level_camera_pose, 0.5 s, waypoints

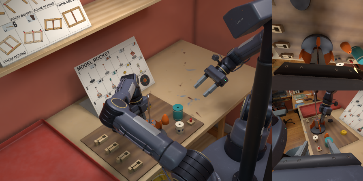R 227 968 1237, -76 53 -36, -43 0 90, 66. L -51 1080 1151, 22 95 -22, 72 -1 69, 2. Base. Camera 1167, -5 61 79, 100 8 0
R557742559424553464457500590066 L487770538522595478572499569002 B500500500

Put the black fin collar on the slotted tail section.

R553743560425554463455500589066 L487766538522595478573499569017
